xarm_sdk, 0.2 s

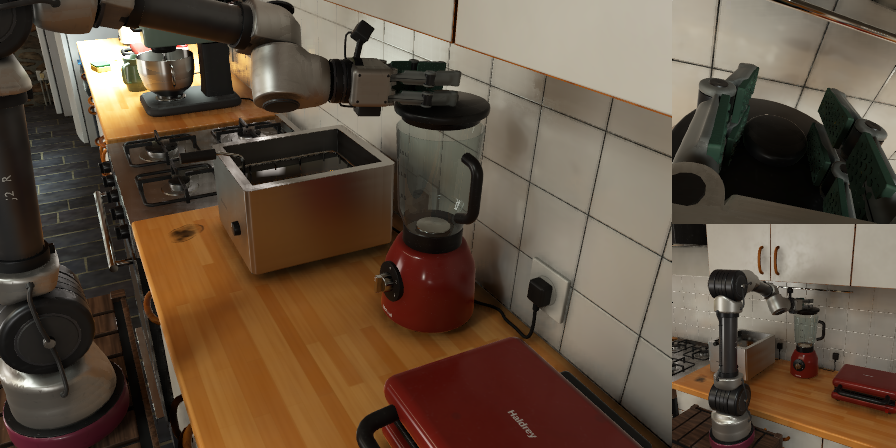R 883 -126 426, 98 -21 -8, -21 -98 0, 49. Camera 370 -898 676, 35 81 -47, 91 -40 -1
arm.set_servo_cartesian([882.6, -126.0, 425.7, 176.7, -85.2, -8.6])
arm.set_gripper_position(374)

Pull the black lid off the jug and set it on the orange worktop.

arm.set_servo_cartesian([868.0, -121.4, 424.8, 176.9, -85.1, -9.7])
arm.set_gripper_position(300)
